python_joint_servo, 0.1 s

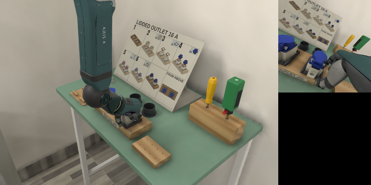R joints 70 70 115 -48 22, 251 -444 59, 26 -6 -96, 5 -100 7, 30, tips 15 16 125, 15 77 126, 6 44 74. Torso joints 838. Base. Camera -371 -174 608, 75 -38 -54, -44 -90 1
arm.servo_j([1.219, 1.216, 2.004, -0.836, 0.386])
arm.gripper.move(0.030)
arm.move_thumb(0.015, 0.016, 0.125)
arm.move_index(0.015, 0.077, 0.126)
arm.move_middle(0.006, 0.044, 0.074)
torso.move(0.838)
base.move(0.000, 0.000, 0.000)

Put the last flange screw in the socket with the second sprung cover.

arm.servo_j([1.222, 1.219, 2.001, -0.834, 0.383])
arm.move_thumb(0.015, 0.016, 0.124)
arm.move_index(0.014, 0.077, 0.126)
arm.move_middle(0.006, 0.043, 0.074)
